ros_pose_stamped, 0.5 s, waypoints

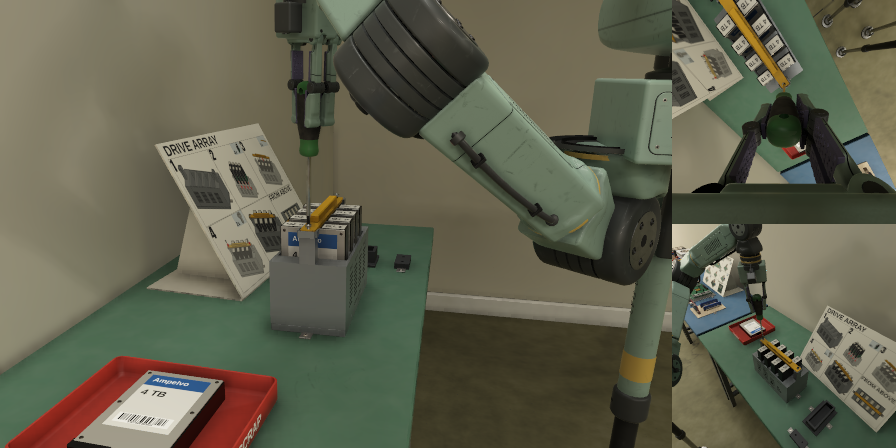R 593 -60 333, 2 -3 -100, -81 59 -4, 31. Base. Camera 406 682 385, 19 -95 -27, -98 -20 1
pose: {position: {x: 0.5933, y: -0.0596, z: 0.3329}, orientation: {x: -0.455, y: 0.890, z: -0.020, w: 0.003}}
gripper: {position: 0.0306}
base: {forward: 0.0000, left: 0.0000, turn_left: 0.000}

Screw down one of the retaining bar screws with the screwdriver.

pose: {position: {x: 0.5949, y: -0.0606, z: 0.3308}, orientation: {x: 0.123, y: 0.992, z: -0.013, w: 0.009}}
gripper: {position: 0.0010}
base: {forward: 0.0001, left: 0.0000, turn_left: 0.000}
